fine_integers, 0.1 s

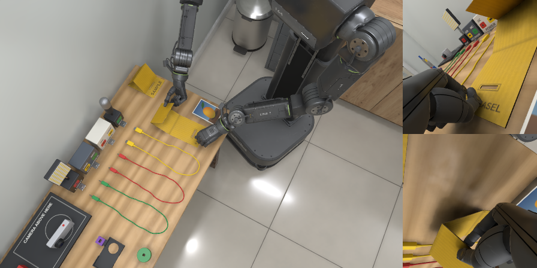R 525 -178 66, 96 23 -17, -26 48 -84, 0, tips 13 29 104, 15 38 104, 5 37 53, -8 34 48, -18 35 44. L 502 1 -7, 34 -8 -94, -92 19 -34, 0, tips 29 -56 85, 17 -35 53, 4 -34 54, -8 -31 50, -19 -31 46. Base. Camera 781 357 1345, -21 -26 -94, -78 63 0
52548,-17766,6568,-10392,14397,-5738,0,1288,2897,10421,1473,3839,10397,511,3730,5336,-816,3416,4833,-1832,3461,4352,50187,86,-690,-18315,22470,-4083,0,2890,-5554,8470,1696,-3533,5309,428,-3418,5391,-824,-3120,4963,-1873,-3128,4614,0,0,0

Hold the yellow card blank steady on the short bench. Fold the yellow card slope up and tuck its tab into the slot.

51743,-16093,7413,-11864,12329,-6252,0,1420,4374,9918,1778,2496,9720,512,3789,5282,-824,3388,4856,-1809,3472,4334,50204,146,-1072,-18285,22444,-3999,0,2886,-5116,8847,1701,-3522,5312,432,-3420,5383,-841,-3123,5034,-1864,-3130,4607,2,-1,-1
